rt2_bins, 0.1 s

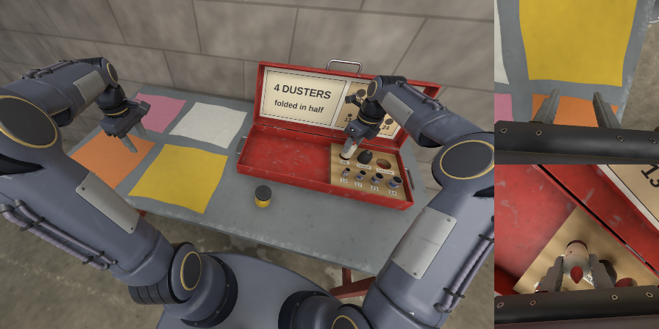R 602 -195 85, 0 0 -100, 72 -69 0, 37. L 362 486 142, 0 0 -100, -100 -2 0, 49. Base. Camera 45 22 591, 59 18 -79, 29 -96 0

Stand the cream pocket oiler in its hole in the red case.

0 129 127 126 128 128 128 176 128 128 128 128 128 128 141 128 128 128
